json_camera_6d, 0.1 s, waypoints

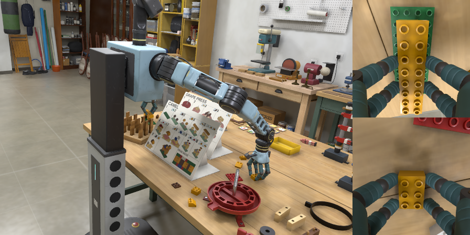R 393 280 1422, -7 94 33, -41 -33 85, 29, tips 19 -22 132, 19 24 131, -19 23 132, -19 -23 131. L -194 -36 2068, -7 94 33, -92 7 -39, 27, tips 19 22 130, 19 -21 130, -19 -21 130, -19 22 130. Base. Camera 1501, 7 -94 -33
{"right": {"position": [0.393, 0.280, 1.422], "rotation": [-0.911, 0.070, -0.406, -0.405, -0.328, 0.853], "gripper": 0.029, "thumb": [0.019, -0.022, 0.132], "index": [0.019, 0.024, 0.131], "middle": [-0.019, 0.023, 0.132], "ring": [-0.019, -0.023, 0.131]}, "left": {"position": [-0.194, -0.036, 2.068], "rotation": [0.391, 0.327, -0.860, -0.918, 0.067, -0.391], "gripper": 0.027, "thumb": [0.019, 0.022, 0.130], "index": [0.019, -0.021, 0.130], "middle": [-0.019, -0.021, 0.130], "ring": [-0.019, 0.022, 0.130]}, "base": [0.000, 0.000, 0.000]}

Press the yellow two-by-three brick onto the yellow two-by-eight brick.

{"right": {"position": [0.393, 0.279, 1.422], "rotation": [-0.908, 0.070, -0.413, -0.412, -0.325, 0.851], "gripper": 0.011, "thumb": [0.019, -0.005, 0.125], "index": [0.019, -0.002, 0.120], "middle": [-0.019, -0.003, 0.121], "ring": [-0.019, 0.002, 0.120]}, "left": {"position": [-0.194, -0.040, 2.067], "rotation": [0.384, 0.330, -0.863, -0.920, 0.059, -0.387], "gripper": 0.034, "thumb": [0.019, 0.027, 0.130], "index": [0.019, -0.026, 0.130], "middle": [-0.019, -0.026, 0.130], "ring": [-0.019, 0.027, 0.130]}, "base": [0.000, 0.000, 0.000]}
